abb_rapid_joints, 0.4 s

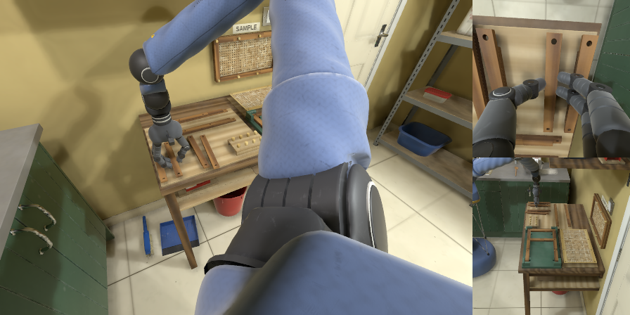R joints -32 124 14 123 -56 11 87, 580 -502 31, 0 -1 -100, 60 80 -1, 19, tips 0 -21 176, 15 20 177, -15 20 177. Torso joints 560. Base. Head -63 42. Camera 92 -82 583, 34 -66 -67, -89 -45 0
MoveAbsJ [-32.1,123.6,13.7,122.8,-56.4,11.2,87.0], vmax, fine, tool0;
g_MoveTo 18.8;
Set_thumb [0.0,-21.3,175.8];
Set_index [15.2,20.0,177.2];
Set_middle [-15.2,20.0,177.5];
Set_torso [560.2];
Set_base [0.0,0.0,0.0];
Set_head [-62.9,41.8];

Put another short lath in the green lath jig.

MoveAbsJ [-25.3,122.8,11.9,123.4,-60.0,14.6,85.5], vmax, fine, tool0;
g_MoveTo 4.1;
Set_thumb [0.0,-8.4,170.5];
Set_index [15.2,10.7,173.8];
Set_middle [-15.2,9.7,174.0];
